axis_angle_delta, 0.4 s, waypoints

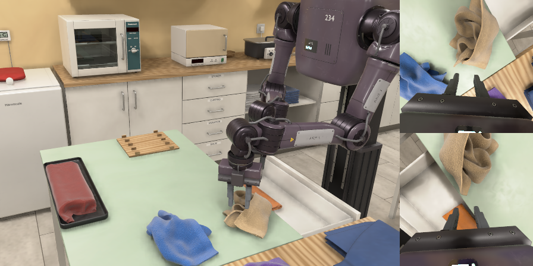R 356 4 881, 7 0 -100, 87 -48 6, 35. L 523 180 906, -4 -1 -100, -73 68 2, 35. Base. Camera 1042 944 1482, -42 -82 -38, -89 45 2

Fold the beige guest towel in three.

right position: 0.4 1.2 -0.8; rotation: -0.03 0.50 0.87 3.2
left position: 0.6 -0.4 -0.9; rotation: 0.01 0.50 -0.87 24.7
base: 0.0 0.0 0.0
